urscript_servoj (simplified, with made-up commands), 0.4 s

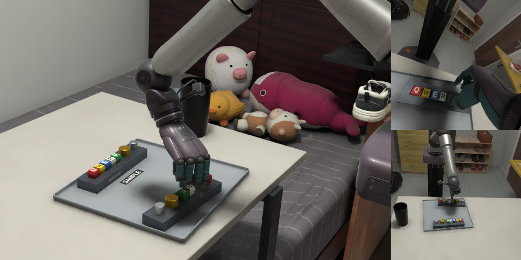R joints -12 61 5 76 14 76 -157, 475 156 66, 0 0 -100, -97 26 0, 18, tips 15 23 125, 15 69 126, 6 44 74, -10 40 66, -22 39 59. Torso joints 813. Base. Camera -109 1058 675, 49 -77 -41, -83 -56 5
servoj([-0.2081, 1.0576, 0.0832, 1.3323, 0.2453, 1.3269, -2.7388])
rq_move(207)
set_thumb([0.015, 0.023, 0.125])
set_index([0.015, 0.069, 0.126])
set_middle([0.006, 0.044, 0.074])
set_ring([-0.010, 0.040, 0.066])
set_little([-0.022, 0.039, 0.059])
set_torso([0.813])
set_base([0.000, 0.000, 0.0000])

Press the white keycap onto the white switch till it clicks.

servoj([-0.1777, 1.0467, 0.0795, 1.3518, 0.2331, 1.3297, -2.7645])
rq_move(210)
set_thumb([0.015, 0.025, 0.125])
set_middle([0.006, 0.044, 0.075])
set_base([0.000, 0.000, -0.0001])
